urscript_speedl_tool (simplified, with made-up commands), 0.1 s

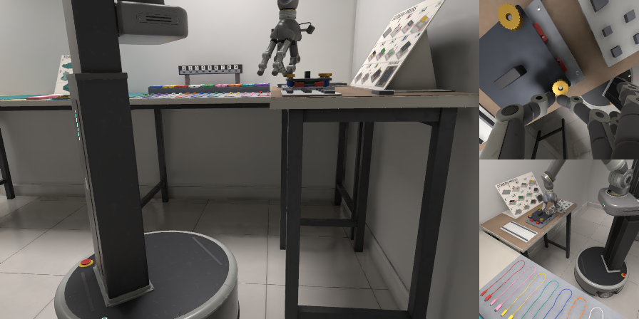R 168 -5 1197, -1 100 1, -67 0 -74, 2, tips 0 -19 173, 30 109 168, 0 6 172, -30 110 168. Base. Camera 909, -1 26 97, 100 2 0

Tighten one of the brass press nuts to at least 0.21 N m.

speedl(in_tool([0.000, 0.000, 0.000, 0.01, 0.01, -1.41]), a=5)
rq_move(171)
set_thumb([0.000, 0.000, 0.000])
set_index([0.000, 0.033, -0.028])
set_middle([0.000, 0.040, 0.005])
set_ring([0.000, 0.000, 0.000])
set_base([0.001, 0.000, -0.02])
